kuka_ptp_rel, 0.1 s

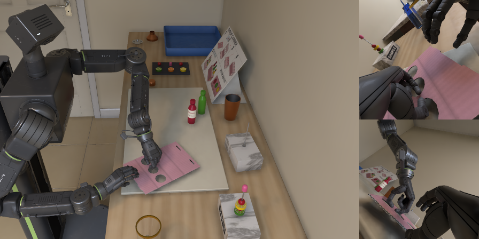R joints -41 12 10 132 107 -33 -90, 350 -164 66, 69 45 -57, 48 31 82, 45, tips 12 11 104, 18 69 105, 3 68 105, -10 69 102, -23 70 92. L joints 87 18 -114 108 48 -40 54, 425 -79 32, 0 0 -100, -52 85 0, 2, tips 14 -27 91, 15 -47 92, 6 -37 55, -8 -35 49, -18 -35 44. Torso joints 711. Base. Camera 429 -1020 1009, 9 78 -61, 100 -9 3

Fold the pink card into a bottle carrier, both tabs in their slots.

L: PTP_REL {A1 0.16, A2 0.11, A3 0.04, A4 0.12, A5 0.21, A6 -0.01, A7 -0.12}
L: GRIP(0.0)
L: SET_little({little_x -0.4, little_y 0.2, little_z -1.1})
